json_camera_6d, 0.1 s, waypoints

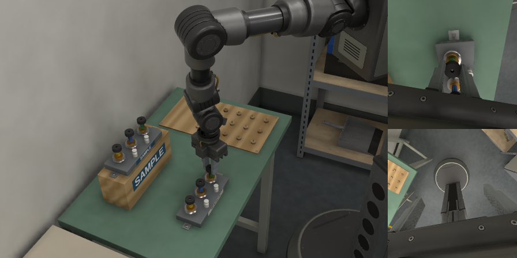R 589 -497 1556, 5 77 64, 93 -28 26, 110. L 52 122 1494, 6 76 64, 70 43 -57, 25. Base. Camera 1125, -5 -77 -64
{"right": {"position": [0.589, -0.497, 1.556], "rotation": [-0.374, -0.579, 0.724, 0.926, -0.278, 0.256], "gripper": 0.110}, "left": {"position": [0.052, 0.122, 1.494], "rotation": [0.710, -0.485, 0.511, 0.702, 0.425, -0.572], "gripper": 0.025}, "base": [0.000, 0.000, 0.000]}

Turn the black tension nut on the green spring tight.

{"right": {"position": [0.589, -0.497, 1.555], "rotation": [-0.374, -0.580, 0.724, 0.926, -0.278, 0.256], "gripper": 0.110}, "left": {"position": [0.053, 0.123, 1.493], "rotation": [0.698, -0.491, 0.521, 0.714, 0.418, -0.562], "gripper": 0.034}, "base": [0.000, 0.000, 0.000]}
